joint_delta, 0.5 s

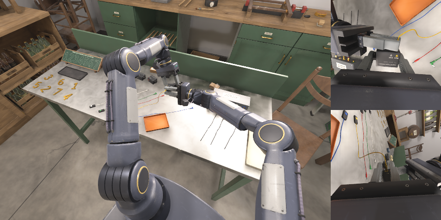R joints -20 86 31 52 44 37 -7, 511 363 126, -9 97 -22, 21 24 95, 18. L joints 27 49 11 50 -3 93 -10, 550 352 127, -16 -48 -86, -14 88 -46, 60. Torso joints 528. Camera 36 45 685, 51 35 -79, 57 -82 0

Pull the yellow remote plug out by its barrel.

R499500498497499502503482 L500500500500500501500490
